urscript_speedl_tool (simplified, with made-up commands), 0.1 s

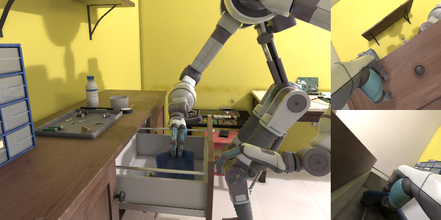R 46 409 881, -8 80 -59, -14 -59 -79, 4, tips 20 39 154, 30 62 155, 6 65 155. L 198 409 721, -70 70 11, 69 71 -12, 35, tips 21 -30 153, 30 -86 155, 6 -86 154. Camera 520, 0 26 97, 100 1 0

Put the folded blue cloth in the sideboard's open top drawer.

right: speedl(in_tool([-0.002, -0.029, -0.008, 0.00, 0.00, 0.00]), a=5)
right: rq_move(255)
right: set_thumb([0.000, 0.000, 0.000])
right: set_index([0.000, 0.000, 0.000])
right: set_middle([0.000, 0.000, 0.000])
left: speedl(in_tool([0.000, 0.000, 0.000, 0.00, 0.00, 0.00]), a=5)
left: rq_move(180)
left: set_thumb([0.000, 0.000, 0.000])
left: set_index([0.000, 0.000, 0.000])
left: set_middle([0.000, 0.000, 0.000])
